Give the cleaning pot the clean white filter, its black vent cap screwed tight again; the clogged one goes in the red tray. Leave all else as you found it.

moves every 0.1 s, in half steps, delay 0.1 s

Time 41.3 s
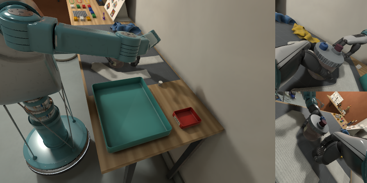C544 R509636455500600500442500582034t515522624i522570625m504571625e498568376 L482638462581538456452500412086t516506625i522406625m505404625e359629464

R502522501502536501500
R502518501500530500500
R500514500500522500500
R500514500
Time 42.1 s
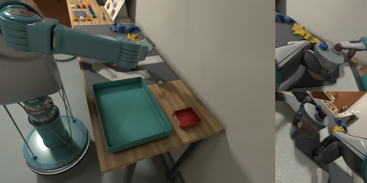C544 R510642455500600500463500593034t515521624i522570625m504571625e498570371 L482638462581538456452500412086t516506625i522406625m505404625e359629464

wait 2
R500500500t502514497i499491498m501496498
Rt501505499i500497499m500498499
Rt500499500i500501500m500501500
Rt500499500i500501500m500501500
Rt500498500i500502500m500502500
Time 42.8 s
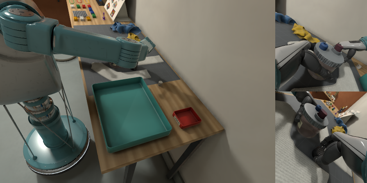C544 R510642455500600500463500593038t515519624i521572625m504572625e498570371 L482638462581538456452500412086t516506625i522406625m505404625e359629464

Rt500498500i500502500m500503500
Rt500495500i500506500m500506500
R500496500t500493500i500508500m500508501
R500482500e504482497
R500466500500502500500t500497500
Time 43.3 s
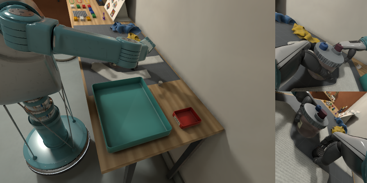C544 R510640455500600500463500593052t515513624i522580625m504580625e499569371 L482638462581538456452500412086t516506625i522406625m505404625e359629464

R496456500500510500500
R488454501500518500500
R482450504500528500500
R473446504500534500500
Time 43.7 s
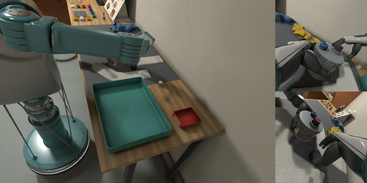C544 R508632455500600500472500596054t515512624i522581625m504581626e501560367 L482638462581538456452500412086t516506625i522406625m505404625e359629464

R466444505500538500500e503420490
R462446505500538500500e497414501
R459450506499538502500
R456454507499540502500
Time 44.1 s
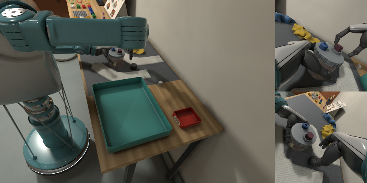C544 R500620457501600500502500600054t515512624i522581625m504581626e500543366 L482638462581538456452500412086t516506625i522406625m505404625e359628464

R456458507499540502500
R458464508500540500500
R462474508502540501500
R467484508502540501500
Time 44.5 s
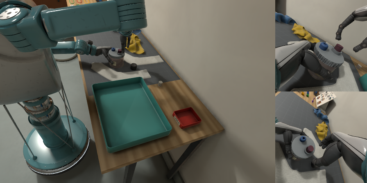C544 R492612458501600500526500597054t515512624i522581625m504581626e498536369 L482638462581538456452500412086t516506625i522406625m505404625e359628464

R472498506499538502500
R480510503499536502500
R488516501500526500500
R496512500502516501500e498504513
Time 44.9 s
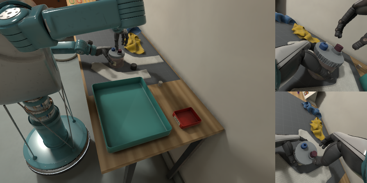C544 R487613459500600500552500585054t515512624i522581625m504581626e498537374 L482638462581538456452500412086t516506625i522406625m505404625e359628464

R500508500
R500502500500502500500
R500502500
hold
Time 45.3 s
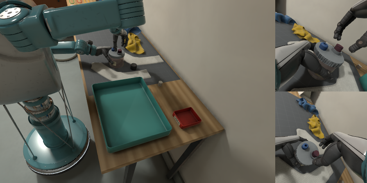C544 R486614459500600500555500584054t515512624i522581625m504581626e498537375 L482638462581538456452500412086t516506625i522406625m505404625e359628464

hold
Lt499467502i498528499
Rt500504500i500497500m500497500
R502504501t500506500i500495500m500495500
R502508501t500506500m500495500
R500512500t500503500i499499500m500499500
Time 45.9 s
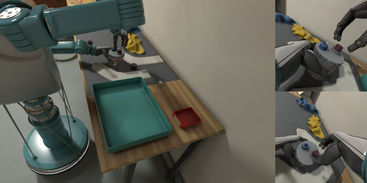C544 R487615459500600500555500584045t515517624i522577625m504577626e498538375 L482638462581538456452500412086t516506625i522406625m505404625e359628464

R500512500t501509499i499495499m500497499
R500512500t500501500i500499500m500499500
R500512500t500507499i500494499m500496499
R500512500t500497500i500501500m500500501
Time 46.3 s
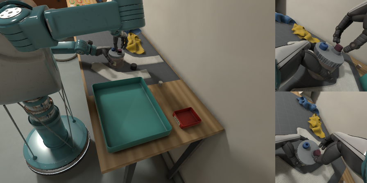C544 R486617459500600500555500584036t515523624i521573625m504574625e498540375 L482638462581538456452500412086t516506625i522406625m505404625e359628464

R500512500
R500508500
R500504500i500501501
Rm500500499
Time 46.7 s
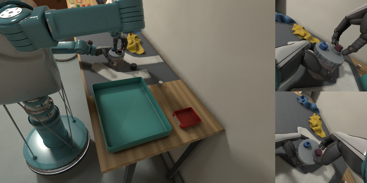C544 R486619459500600500555500584041t515519624i521575625m504575626e498541375 L482638462581538456452500412086t516506625i522406625m505404625e359628464

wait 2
Rt500503500i500496499m500496500
Rt500508500i500490499m500491500
Rt500511500i500487500m500488500
Rt500510500m500490500
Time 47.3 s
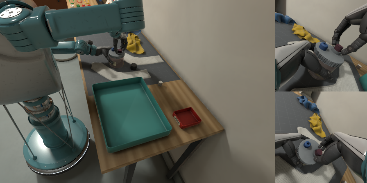C544 R486619459500600500555500584026t515525624i521566625m504567625e498541375 L482638462581538456452500412086t516506625i522406625m505404625e359628464

Rt500505500i500496500m500495500
Rt500498500m500501500
Rt500502499i500496498m500500499
Rt501507498i500494498m500498499
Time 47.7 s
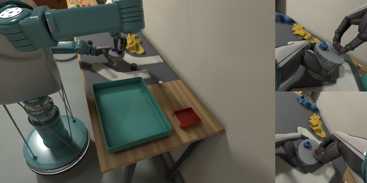C544 R486619459500600500555500584020t515528624i521562625m504563625e498541375 L482638462581538456452500412086t516506625i522406625m505404625e359628464

R500498500
R500488500t501508498
R504478497i500495499
R513472488i500494499m500498500
